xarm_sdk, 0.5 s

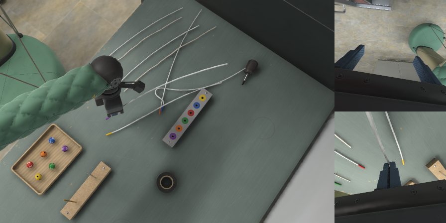R 718 184 71, 12 -15 -98, 88 -45 18, 2. L 153 641 321, 0 0 -100, 0 -100 0, 110. Camera 1042 65 1135, -19 21 -96, 71 71 2
right.set_servo_cartesian([717.7, 184.3, 71.1, 169.5, 4.5, 62.2])
right.set_gripper_position(18)
left.set_servo_cartesian([153.4, 641.2, 320.8, 179.9, 0.2, 0.0])
left.set_gripper_position(850)

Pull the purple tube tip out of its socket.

right.set_servo_cartesian([656.0, 155.1, 54.4, 173.1, 24.7, 72.7])
right.set_gripper_position(3)
left.set_servo_cartesian([153.2, 641.2, 320.8, 179.9, 0.1, 0.0])
